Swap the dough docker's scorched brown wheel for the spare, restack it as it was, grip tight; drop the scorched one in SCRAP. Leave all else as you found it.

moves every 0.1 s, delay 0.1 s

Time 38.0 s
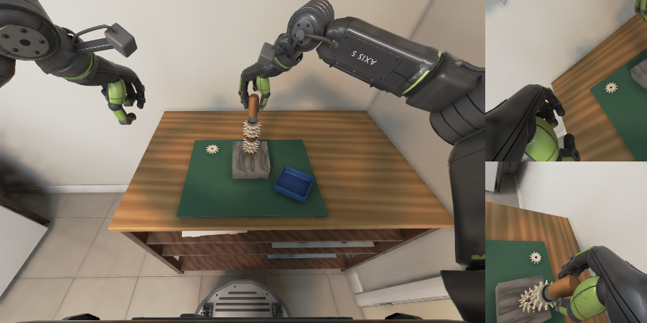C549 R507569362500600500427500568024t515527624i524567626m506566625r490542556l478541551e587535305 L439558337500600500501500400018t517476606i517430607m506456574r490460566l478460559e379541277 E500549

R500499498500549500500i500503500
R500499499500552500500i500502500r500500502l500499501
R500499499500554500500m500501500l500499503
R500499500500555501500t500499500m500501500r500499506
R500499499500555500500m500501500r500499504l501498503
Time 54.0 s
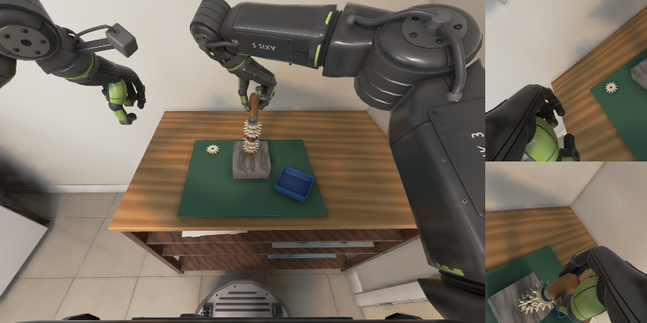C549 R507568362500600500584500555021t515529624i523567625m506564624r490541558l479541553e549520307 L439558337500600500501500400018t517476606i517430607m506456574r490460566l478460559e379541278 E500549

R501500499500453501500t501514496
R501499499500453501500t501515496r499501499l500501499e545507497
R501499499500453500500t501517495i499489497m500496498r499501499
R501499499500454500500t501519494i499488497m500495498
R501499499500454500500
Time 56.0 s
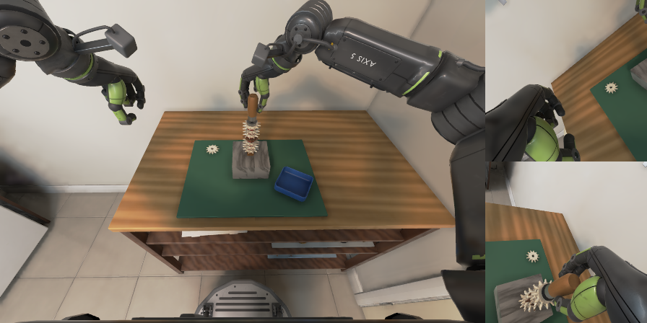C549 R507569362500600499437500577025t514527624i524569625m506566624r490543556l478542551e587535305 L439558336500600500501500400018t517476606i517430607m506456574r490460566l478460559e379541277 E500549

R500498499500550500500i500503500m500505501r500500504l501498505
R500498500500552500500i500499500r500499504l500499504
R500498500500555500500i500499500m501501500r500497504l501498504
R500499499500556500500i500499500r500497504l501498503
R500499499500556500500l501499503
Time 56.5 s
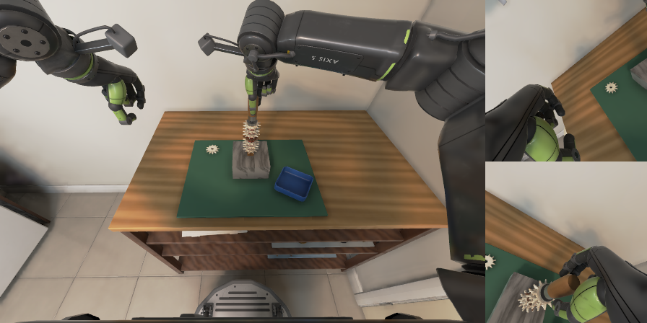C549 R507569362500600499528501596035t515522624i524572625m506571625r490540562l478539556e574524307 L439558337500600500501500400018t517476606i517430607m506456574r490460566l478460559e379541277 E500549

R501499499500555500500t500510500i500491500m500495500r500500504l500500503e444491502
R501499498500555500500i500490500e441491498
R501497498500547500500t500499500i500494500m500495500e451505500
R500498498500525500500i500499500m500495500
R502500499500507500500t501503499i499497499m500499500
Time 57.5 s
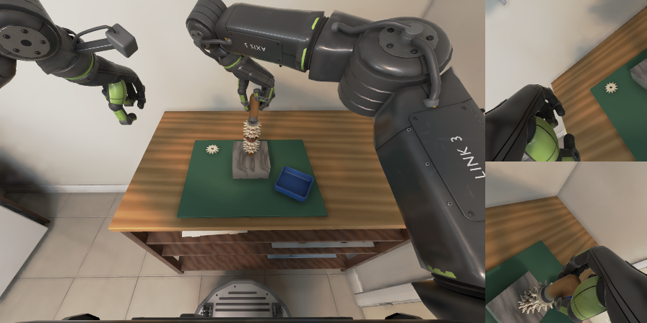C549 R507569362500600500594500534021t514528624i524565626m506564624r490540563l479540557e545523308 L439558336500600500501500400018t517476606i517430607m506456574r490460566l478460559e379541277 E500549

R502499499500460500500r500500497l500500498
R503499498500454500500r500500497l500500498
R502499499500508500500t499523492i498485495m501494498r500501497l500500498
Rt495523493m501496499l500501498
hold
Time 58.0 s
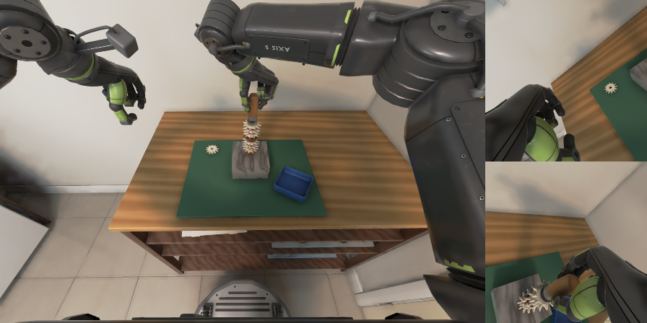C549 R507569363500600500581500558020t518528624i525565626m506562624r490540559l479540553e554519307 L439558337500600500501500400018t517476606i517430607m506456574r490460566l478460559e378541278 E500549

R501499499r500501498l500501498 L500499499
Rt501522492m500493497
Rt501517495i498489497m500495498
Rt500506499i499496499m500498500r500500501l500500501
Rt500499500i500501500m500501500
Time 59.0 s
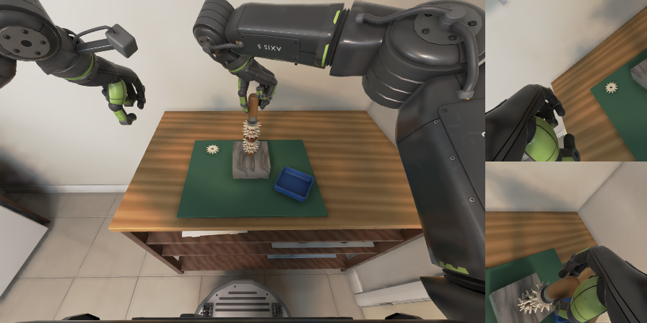C549 R507569362500600500583500556036t515521624i525572625m506572625r491541560l479540554e551519307 L439558337500600500501500400018t517476606i517430607m506456574r490460566l478460559e379541277 E500549

Rr500500502l500500502
R502499499501500501500r500500502
R502499499501497501500t500501500i500499500l500500502
R502498499500480501500r500500502
R501498498500466500500l500500502
R502499498501475500500r500500502
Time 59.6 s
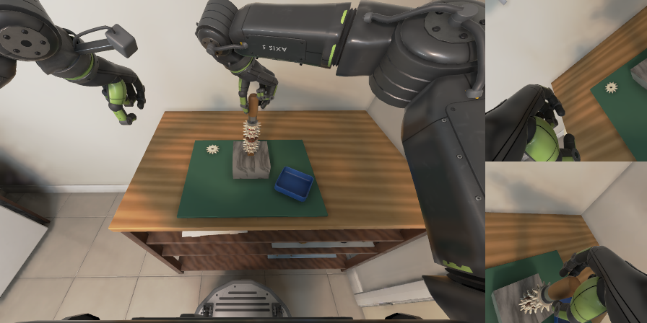C549 R507569363499600500575500566037t515521624i524573626m506572625r491540563l478539557e556518307 L439558337500600500501500400018t517476606i517430607m506456574r490460566l478460559e379541277 E500549

R502499498501491500500l501500502
R500499499r499500502
hold
hold
hold
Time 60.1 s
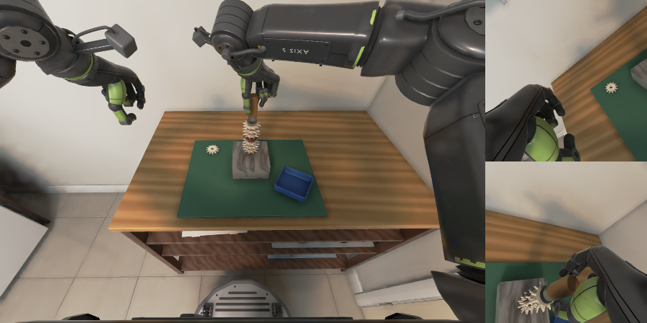C549 R507569363500600501558500581037t515521624i524573626m506572625r490540566l479539559e562518306 L439558337500600500501500400018t517476606i517430607m506456574r490460566l478460559e379541277 E500549

Rt500505500i500494500m500495500
hold
Rt500505500i500493500m500495500
Rt500505500m500496500
Rt500503499i499497499m500498499r500500499
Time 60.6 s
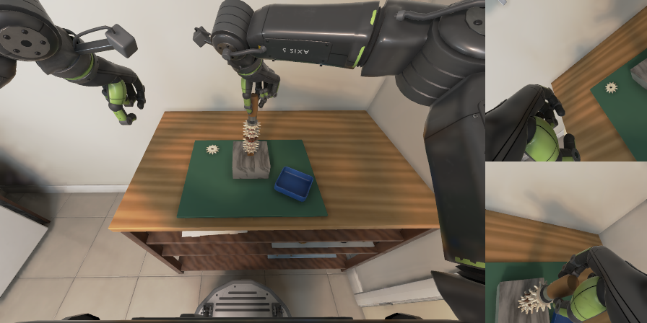C549 R507569362500600501558500581027t515525625i524567626m506568626r490540566l479539560e562518306 L439558337500600500501500400018t517476606i517430607m506456574r490460566l478460559e379541277 E500549

Rt501508498i499495498m500497498r500500498l500500498
Rt501513497i499493498m500495498r500500497
Rt501513497i499493498r500500497l501500497
Rt502514497i499491498m500496499r500500497
Ri499490498m500496499r500500497l501501497
Rr500500497
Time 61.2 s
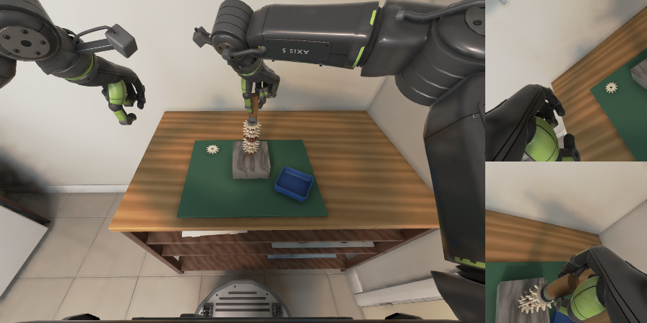C549 R507569362500600501558500581021t515528624i524566625m506562624r490540563l479539556e562518306 L439558337500600500501500400018t517476606i517430607m506456574r490460566l478460559e379541277 E500549

Rt501509498i499492498m500499500r500500497l500500498
Rt501507498i499494498r500501497l500500498
R501498499t501505499i499496499m500501501
R501497499t501504499m500502500r500502499l500501499
R501496499t501505499i499495499m500501500r500501501l500501501
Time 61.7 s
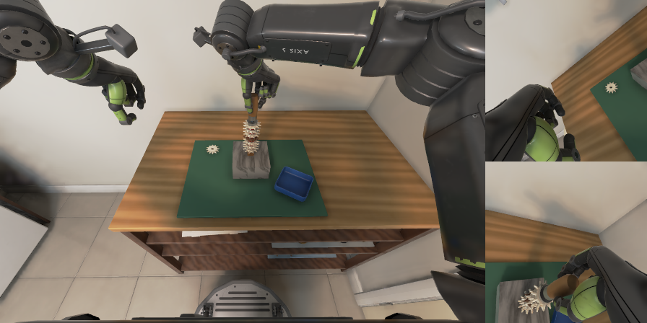C549 R507569362500600501558500581022t515527624i524565626m506562624r490541558l479540553e562518306 L439558337500600500501500400018t517476606i517430607m506456574r490460566l478460559e379541277 E500549

R501495499
R501493499t501509498i499494498m500498499
R501491498t501511497i499493498m500497499r500501498l500500499
R501492498l500500498
Rt501512497i498491498m500497499l500501498
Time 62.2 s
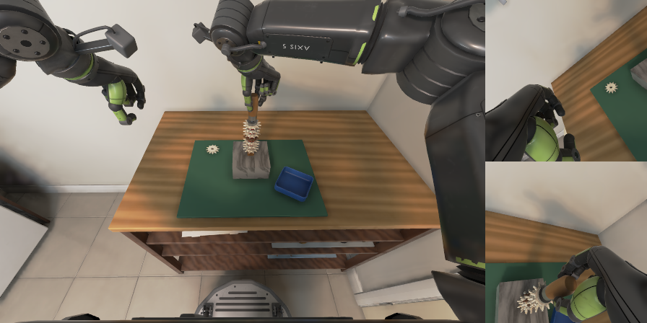C549 R507567362500600501558500581022t515527624i524566626m506562624r490542559l478541554e562517306 L439558336500600500501500400018t517476606i517430607m506456574r490460566l478460559e379541277 E500549

Rt501512497r500501498
hold
Rt502509498i499492498m500499500
R501496499t503513497i499490497m500497499
R501490499t503515496m500496499
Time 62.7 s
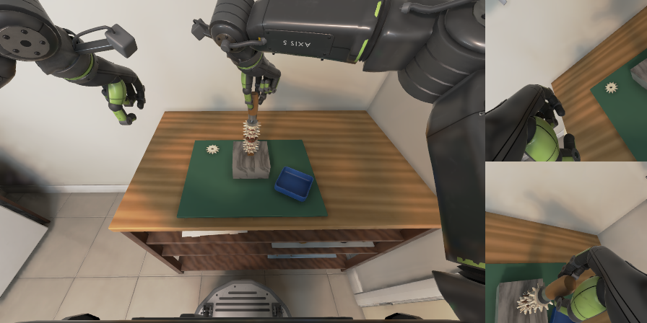C549 R507565362500600501558500581021t514528624i524566626m506562624r490543556l478542551e562516306 L439558337500600500501500400018t517476606i517430607m506456574r490460566l478460559e379541277 E500549

R503482498t503516496i498488497m500495499
R507476496
R516477491499499500500t503518495i498487496m500494498l500500499
R527484484500498500500t503521494i498486495m500493497
R538493478500497501500t503523493i497485495m500492497
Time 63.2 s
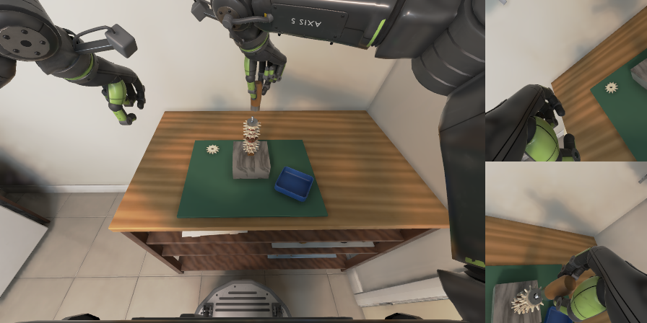C549 R510557361500600500558500582020t515528624i524565626m506561625r490543556l478542551e564512303 L439558337500600500501500400018t517476606i517430607m506456574r490460566l478460559e379541277 E500549

R545498475500497501500
R547501473500497500500 L505499500
R547502473500497500500 L510500502
R546502473499496500500 L520501507500500499500
R547502473499496499500 L533503512500500498500
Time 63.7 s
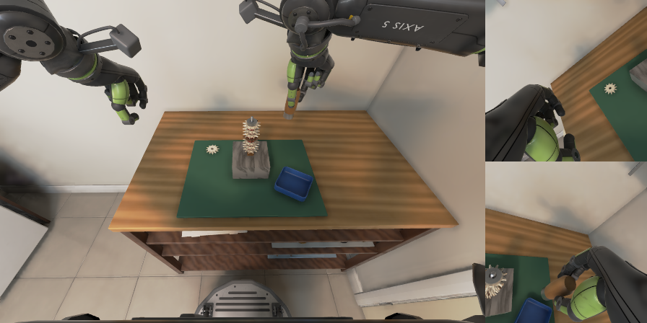C549 R533556348499600501553500585019t515528624i524565626m506561624r490543556l478542551e590513294 L441558337500600500501500400018t517476606i517430607m506456574r490460566l478460559e380541279 E500549

R548502473499497499500 L544504516500500497500
R548502474499497500500 L550505517500500497500
R547501474500497500500e540516461 L552505518501500497500
R547501473500497500500 L552505518501500497500e537497529
R546501472500497500500 L551505518501500497500e538497526
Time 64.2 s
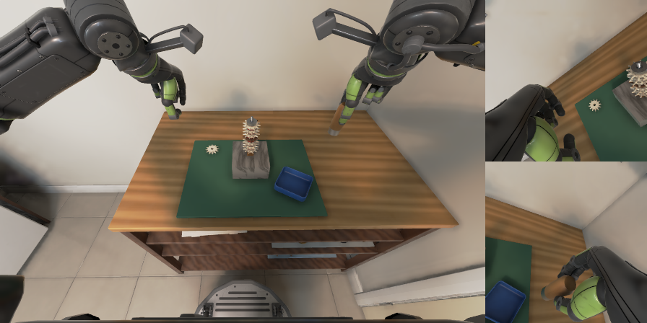C549 R558557334499600501547500588019t515528624i524565626m506561624r490543556l478542551e614520276 L463561346505600500501500400018t517476606i517430607m506456574r490460566l478460559e395540295 E500549

R545502472500497500500 L551504518501500497500e541498524
R543502474499497499500 L551505518500500496500e544500522
R540501477499497499500 L550505519500500496500e543499518
R532500482500498500500 L545508517501500497500e539501514
R520499487500498500500 L538511514501500497500
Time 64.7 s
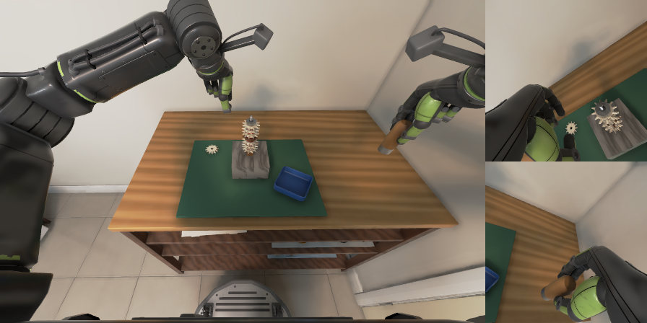C549 R583559320499600500542500591019t515528624i524565626m506561624r490543556l478542551e629536252 L492564357511599499501499400018t517476606i517430607m506456574r490460566l478460559e418539308 E500549

R509498492 L526514510
L512514505
R499499499 L502510501501500499500
L499504499
hold
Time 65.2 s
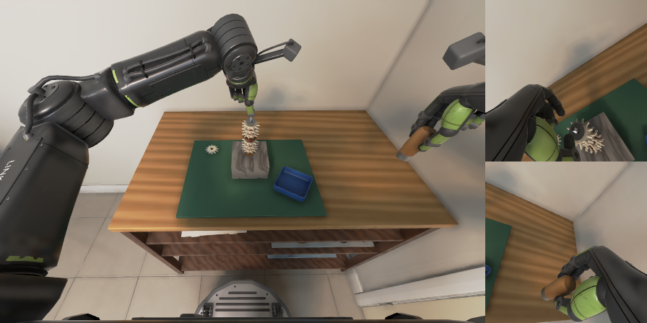C549 R589559317499600500540500591019t515528624i524565626m506561624r490543556l478542551e631541246 L504571363513599500501500400018t517476606i517430607m506456574r490460566l478460559e428542311 E500549

hold
hold
L499499499
R497498499 L498499499
R496498499t504523493m499492496 L497499499
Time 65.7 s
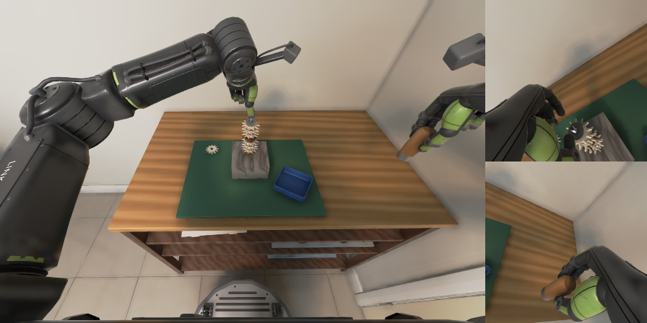C549 R589559317499600500541500591019t515528624i524565626m506561624r490543556l478542551e631541246 L505571363514599500501500400018t517476606i517430607m506456574r490460566l478460559e428543312 E500549

hold
hold
hold
L499503499
L499508499
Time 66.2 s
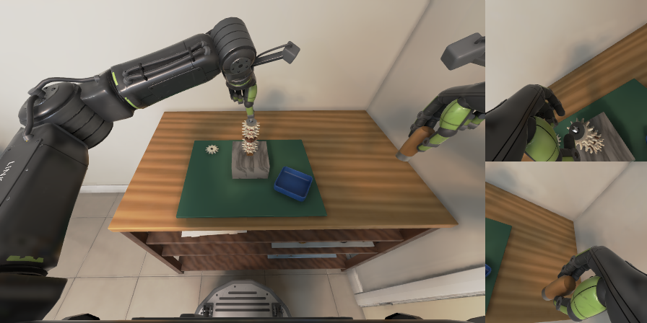C549 R588559317499600500541500591019t515528624i524565626m505560624r490543556l478542551e631541247 L504571363514599500501500400018t517476606i517430607m506456574r490460566l478460559e428543311 E500549

L499515500
L500519501
L500517500
L500512499
L499509499
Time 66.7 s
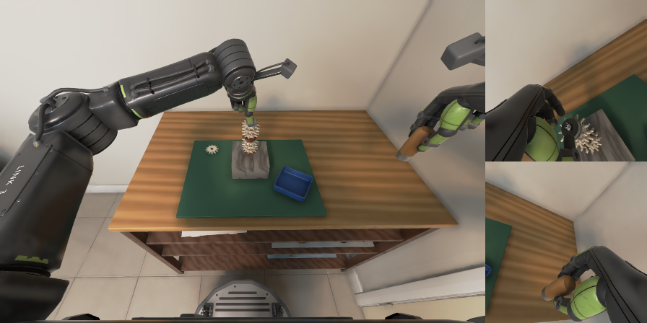C549 R588559317499600500541500591019t515528624i524565626m505560624r490543556l478542551e631541247 L505579363514599500501500400018t517476606i517430607m506456574r490460566l478460559e427547312 E500549

L498507499
L498503499
hold
L499499499
Lt501495500i501505500
hold
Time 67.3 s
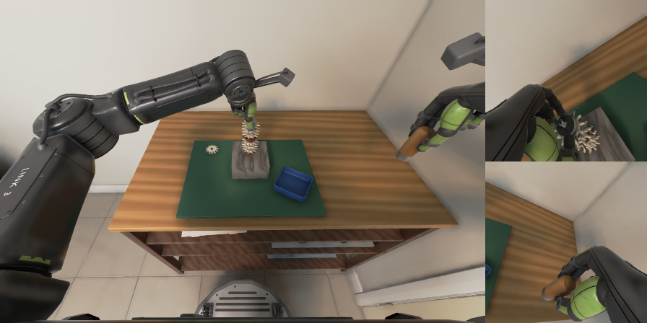C549 R588559317499600500541500591019t515528624i524565626m505560624r490543556l478542551e631541247 L505583363514599500501500400018t517476606i517430607m506456574r490460566l478460559e427549312 E500549

Lt500499500i499500500
Lt500499499i500502499m500500499r500500499
Lt500496498i501504498m500500497r500500497l500500498
Lt500494498i501506498l501500497
Lm500500497r500500497
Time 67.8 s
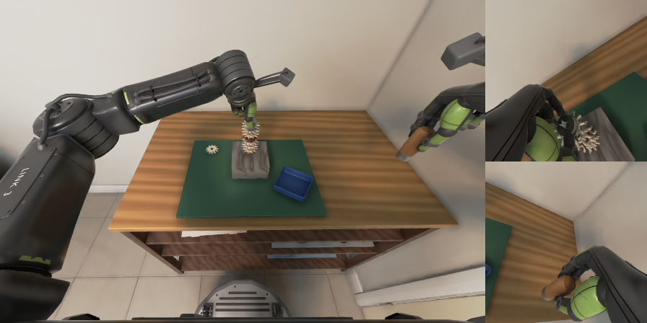C549 R588559317499600500541500591019t515528624i524565626m505560624r490543556l478542551e631541247 L505583363514599500501500400015t517474606i517432607m506456572r490460564l478460558e427549312 E500549

Lt500494498i501506498m500500497r500500497l501499498
Lm500500497r500500497l500500498
Rt503523492m500494497 Lt500496499i500505499m500500497r500500497l500500498
Lt500497499i500503499m500500497r500500497l500500498
L499497499m500500497r500499498l500499498
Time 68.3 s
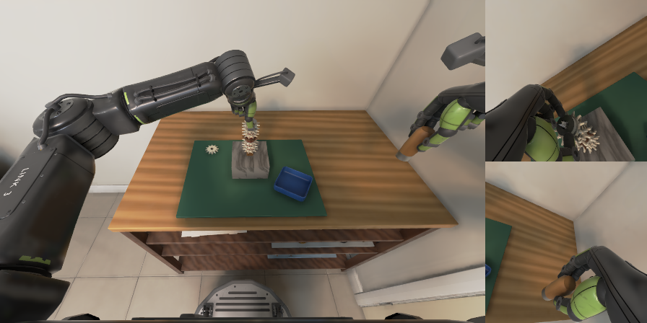C549 R588559317499600500541500591019t515528624i524565626m505561624r490543556l478542551e631541247 L505583363514599500501500400015t517474606i517432608m506456568r490460560l479460554e427549312 E500549

L499494499m500500499
L499487499r499498500
L499480499
L499479499
L499484499
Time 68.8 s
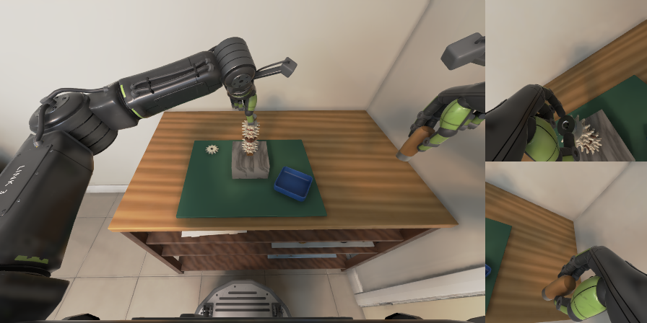C549 R588559317499600500541500591019t515529624i524565626m505561624r490543556l478542551e631541247 L505577363514599500501500400015t517474606i517432608m506456566r490458559l478459553e428547312 E500549

L499491499e502493500
Le502494500
L499498499
hold
hold
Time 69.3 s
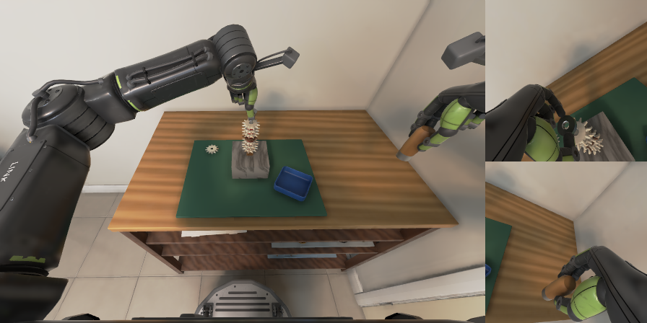C549 R588559317499600500541500591019t515529624i524565626m505561624r490543556l478542551e631540247 L505574363514599500501500400015t517474606i517432608m506456566r490458559l478459553e428544312 E500549

hold
L492498499
Rt503522493i498484495m500493497 L483498499
L469498498
L457499498
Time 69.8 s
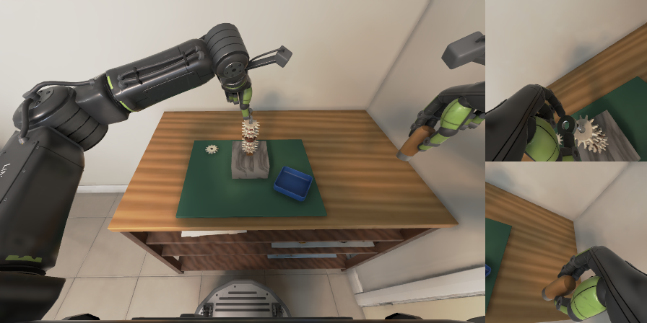C549 R588559317499600500541500591019t514529624i524565626m506561624r490543556l478542551e631540247 L500573363514599500501500400015t517474606i517432608m506456566r490458559l478459553e425544311 E500549

L451508498
L453520498
L465535499e469518486
L478547499
L489552498
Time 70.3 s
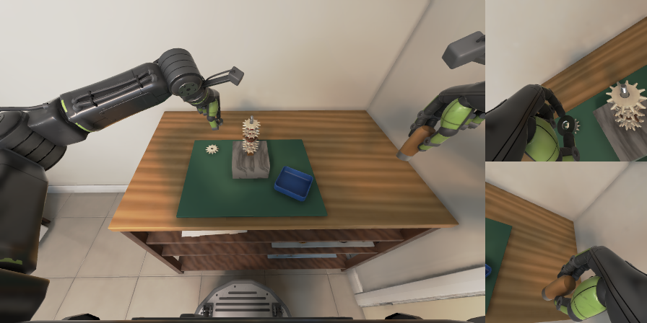C549 R589559317499600500541500591019t514529624i525565626m506561624r490543556l478542551e632540247 L478585363514599500501500400015t517474606i517432608m506456566r490458559l478459553e406550304 E500549

L495554498
L498555499
L498555499e500526495
L498552498e501523495
L499547498i501504498l500500501e503521496
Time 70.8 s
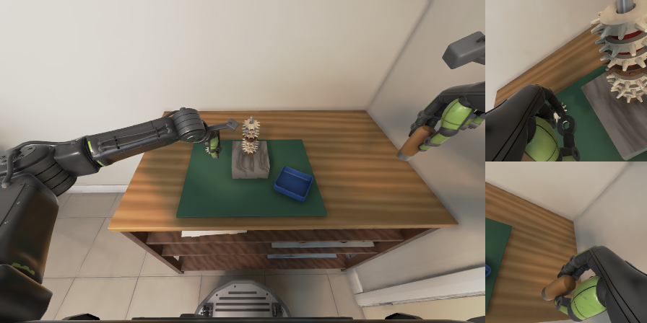C549 R589559317499600500541500591019t514529624i525565626m506561624r490543556l478542551e631541247 L476615363514599500501500400015t517474606i517432608m506456566r490458559l478459553e402566300 E500549

L499537499t500498500i501503499e503517497
L499525499
L500516499
L499510499i500502499
L499505499t500499500i500501500
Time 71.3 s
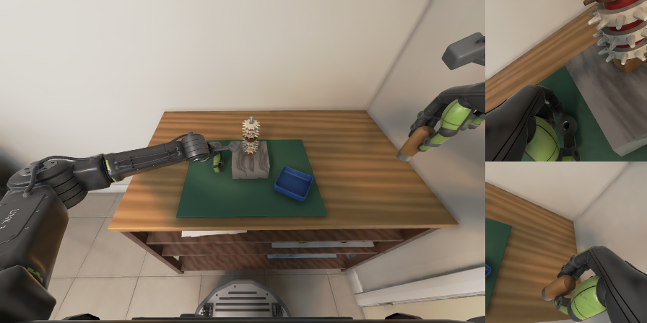C549 R589559317499600500541500591019t514529624i525565626m506561624r490543556l478542551e631541247 L476632363513599500501500400015t517474607i518432607m506456566r490458559l478459554e404574299 E500549

Lt500501500i500499500
L499499499t500503500i500497500
hold
Lm500500503r500500502l500500502
Lm500501505r500502503l501502503
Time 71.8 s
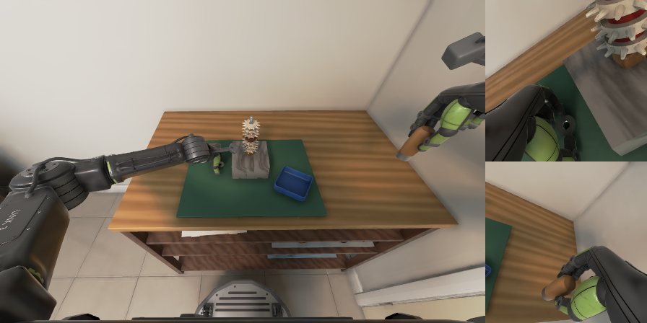C549 R589559317499600500541500591019t514529624i525565626m506561624r490543556l478542551e631541247 L476633363513599500501500400019t517477607i517430608m506456566r490458559l478459554e404575298 E500549

Rt505522493i497484494 Lm500500506r500502504l501501503
Lr500502503l501501503
Lm500500503r500500502
Li499500500r500500502l500500502
L499498499r500500502
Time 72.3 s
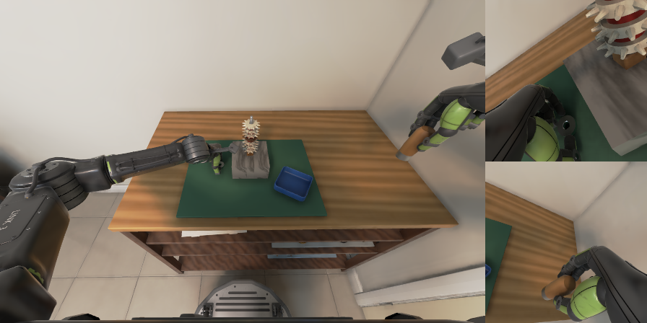C549 R589559317499600500541500591019t515529624i524565626m506560624r490543556l478542551e631541247 L476633363513599500501500400019t517477607i517430608m506457573r490460564l479461558e404575298 E500549

L499493499
L499486499
L499477500
L499468500t499504500i499494500
L500458499t498510504i498490504e496478504
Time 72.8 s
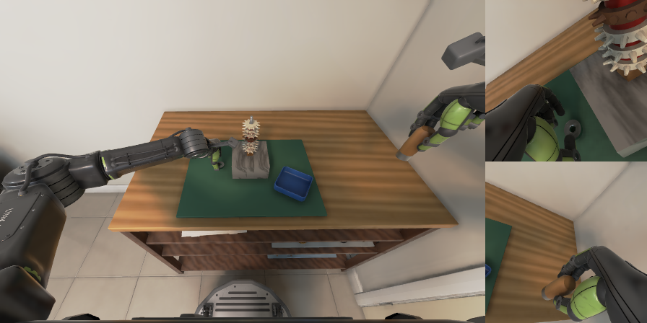C549 R589559317499600500541500591019t515529624i524565626m506560624r490543556l478542551e631541247 L476625363514599500501500400019t517478607i517429608m506457574r490460566l478461559e403573299 E500549

L500450499e499474506
L500447500500500503500e502473507
L500447500500500505500e507471509
Rt503522493m500494498 L502447499500500505500
L504448499500500506500
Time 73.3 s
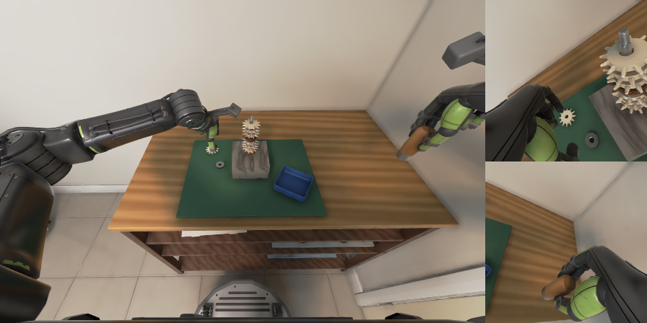C549 R589559317499600500541500591019t515529624i524565626m506560624r490543556l478542551e631540247 L476598363509600501501501400034t515487611i515420612m506457574r490460566l478461559e403559302 E500549

L511450500500500506500
L521454500499500506500
L533464499e536475514
L542476499500500502500e541480513
L543487499
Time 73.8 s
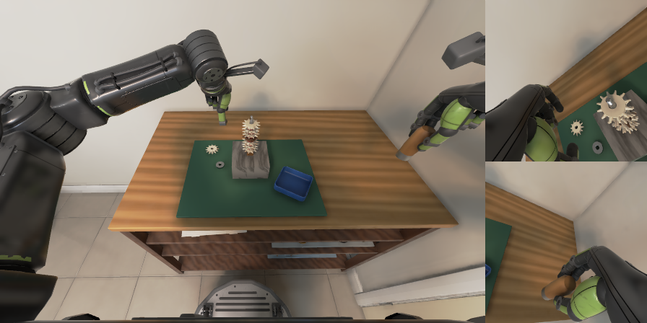C549 R589559317499600500541500591019t515529624i524565626m506560624r490543556l478542551e631541247 L488575363500600500501500400034t515487611i515420612m506457574r490460566l478461559e416545308 E500549

L539495499
L528498499
L516499499
L506499499
R498498499 L501499499
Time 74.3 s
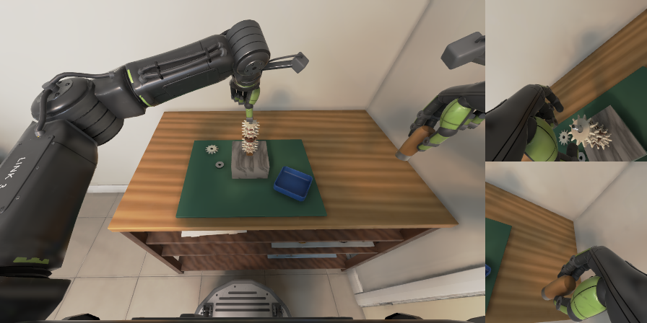C549 R588559317499600500541500591019t515529624i524565626m506560624r490543556l478542551e631540247 L504573363499600500501500400034t515487611i515420612m506457574r490460566l478461559e433541312 E500549

hold
hold
L500506498501499499500
L500513498502498500500
L500518499503497500500
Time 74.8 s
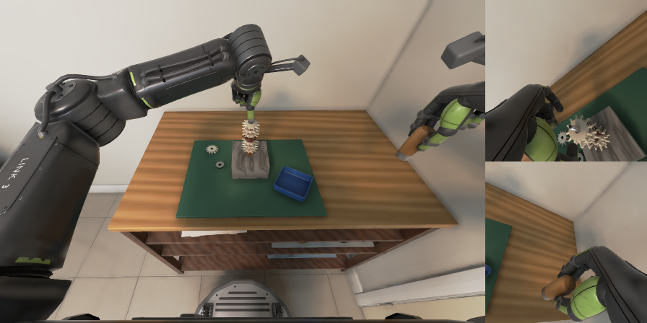C549 R588559317499600500541500591019t515529624i524565626m506560624r490543556l478542551e631540247 L504575363500600501502501400034t515487611i515420612m506457574r490460566l478461559e433542312 E500549

L500520499503497500500
L499517499
L499512498t501495496i501505496e499503500
L499506499t501492498i500501500
L499502499t500497500i500502500m500500499r500500499l501500499
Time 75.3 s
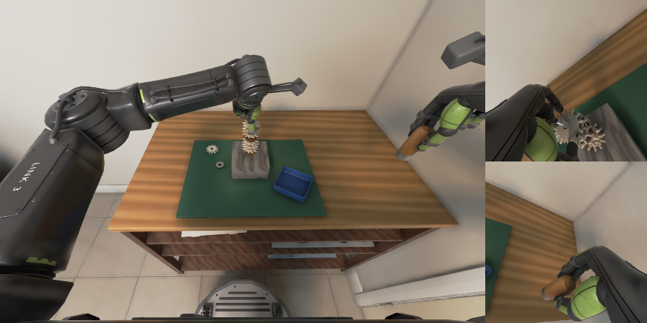C549 R588559317499600500541500591019t515529624i524565626m506560624r490543556l478542551e631540247 L505584363499600504505504400030t516484609i516422609m506457574r490460566l478461559e433546313 E500549

L499501499500499500500t500496499i501504498m500500497r500500497l501500497
Lt500496499i501507497
Li501505498m500500497r500500497l501500497
Lt501495497i501505497m500500497r500500497
Li501505497m500500497l500500498
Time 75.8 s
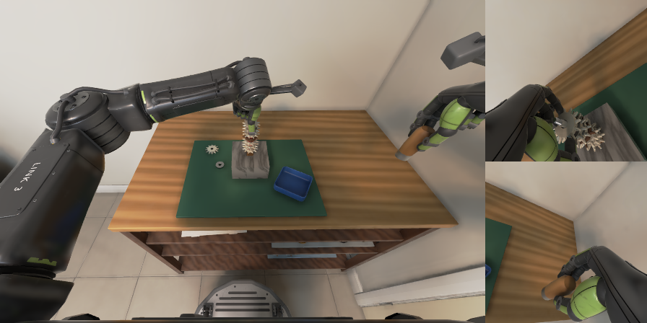C549 R588559317499600500541500591019t515529624i524565626m506560624r490543556l478542551e631540247 L505585363499600504506504400025t516481608i516425608m506457570r490460562l479461556e433547313 E500549

Lt501493498i501506498m500500497r500500497l500500498
Rt502522493i497483494 Lm500500497l500500498
Lt500494499m500500497r500499497l500499498
L499494499
L499488499m500500497l500499498
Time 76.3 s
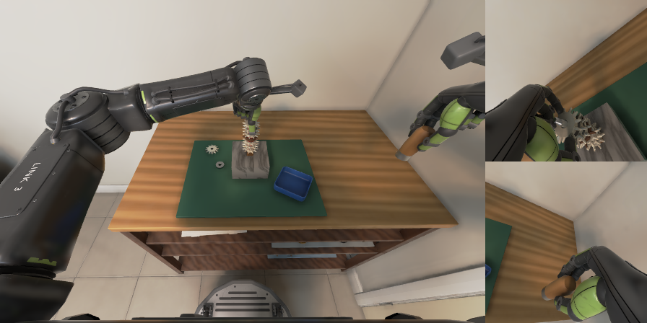C549 R588559317499600500541500591019t514529624i524565626m506561624r490543556l478542551e631540247 L505585363499600503506503400024t516480607i517426607m506456566r490460558l478460553e433547313 E500549

L499478499
L499473499i501506498m500499498r500499499l500499499
L499476499
L499483499
L499492499m500499500r500498499
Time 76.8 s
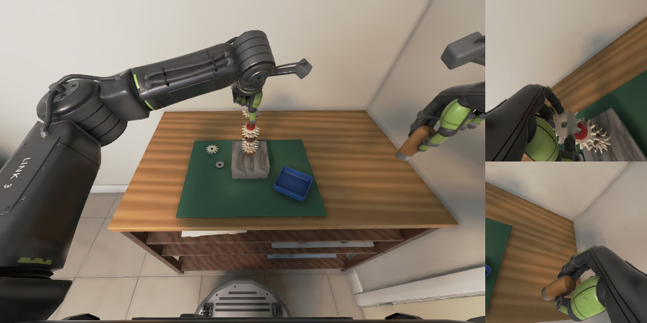C549 R588559317499600500541500591019t514529624i524565626m506561624r490543556l478542551e631540247 L505574363499600504506504400024t516480607i517426607m506456563r490459556l478458551e434542313 E500549

L499497499
hold
hold
L495498495
L489497490
L479497482
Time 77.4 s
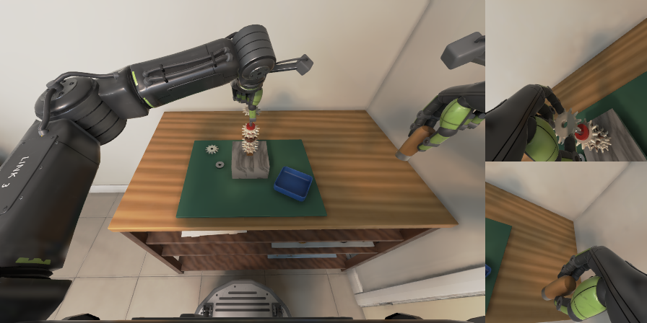C549 R588559317499600500541500591019t514529624i524565626m506561624r490543556l478542551e631540247 L504573362499600504506504400024t516480607i517426607m506455563r490457556l478458551e434541312 E500549

L472498475
L466504470e463501491
Rt504522493m500493497 L465512468
L469524472499501500500
L476536478499502500500
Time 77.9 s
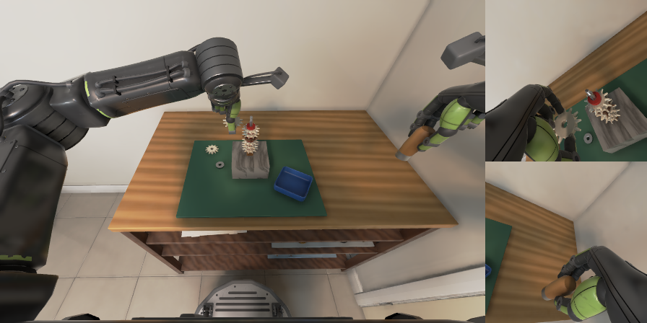C549 R588559317499600500541500591019t514529624i524565626m506561624r490543556l478542551e631540247 L490575349500600504506504400024t516480607i517426607m506455563r490457556l478458551e417542308 E500549

L484545485
L490549490499502500500
L493550493
L494550493500502500500e492523494
L494549494
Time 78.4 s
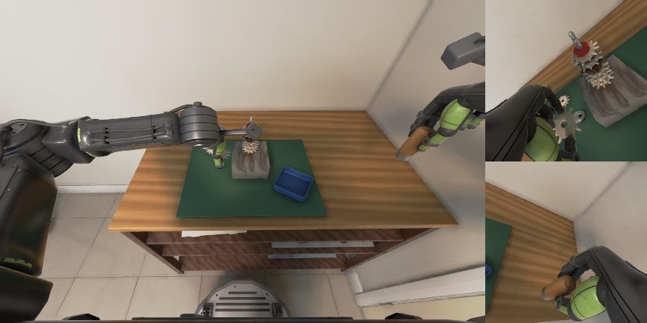C549 R588559317499600500541500591019t514529624i524565626m506560624r490543556l478542551e631541247 L482600342500600503503503400024t516480607i517426607m506455563r490457556l478458551e406557304 E500549

L495549495500501499500
L496546496500501499500
L497541498
L499530499e502515497
L500520498e503508499
